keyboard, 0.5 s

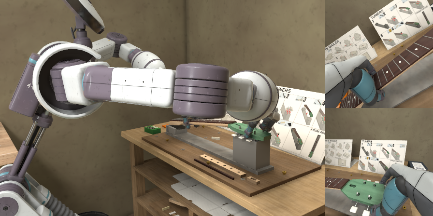R 351 402 1248, -27 84 47, 86 0 51, 44, tips 21 15 153, 21 102 155, 9 55 78. L 131 466 1610, 2 100 -1, -85 1 -53, 13, tips 23 -35 152, 24 -80 154, 9 -56 78. Base. Camera 566, -1 23 97, 100 4 0

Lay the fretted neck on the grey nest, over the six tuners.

R> s1 x15 L> thumb -1 10 1 index -1 -11 3
